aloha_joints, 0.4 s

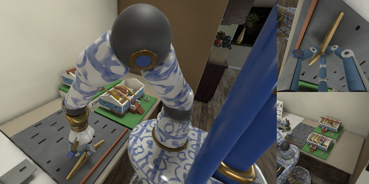R joints -81 39 -54 126 51 41 -9, 357 217 48, 0 0 -100, 100 0 0, 19, tips 0 -16 147, 15 9 147, -16 10 146. Torso joints 537. Base. Camera 27 415 558, 38 -77 -51, -88 -48 7
[-1.414, 0.685, -0.938, 2.190, 0.896, 0.714, -0.152, 0.13, 0.000, -0.016, 0.147, 0.015, 0.009, 0.147, -0.016, 0.010, 0.146, 0.537, 0.000, 0.000, 0.000]

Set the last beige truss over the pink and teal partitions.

[-1.406, 0.689, -0.927, 2.192, 0.906, 0.705, -0.160, 0.05, 0.000, -0.012, 0.146, 0.010, 0.006, 0.146, -0.010, 0.006, 0.146, 0.537, 0.000, 0.000, 0.000]
